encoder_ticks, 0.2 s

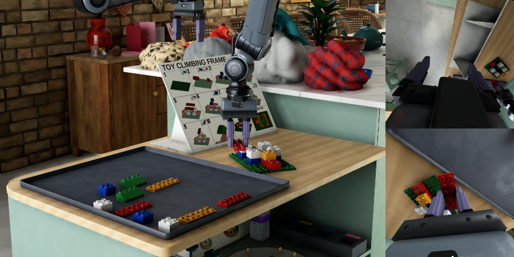R joints 32 53 -91 89 -38 -30 66, 276 -317 84, 0 0 -100, -72 69 0, 31. L joints 23 -6 -14 82 1 -106 13, 546 118 326, 0 0 -100, 0 -100 0, 94. Torso joints 683. Base. Camera -1076 -1389 540, 72 66 -24, 68 -74 0
2414,2648,1018,3063,1618,1705,2795,31,2312,1985,1894,2978,2061,847,2201,94,683,0,0,2048

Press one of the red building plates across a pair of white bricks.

2471,2583,1014,2987,1565,1736,2726,21,2312,1985,1895,2979,2061,846,2201,94,682,0,0,2048
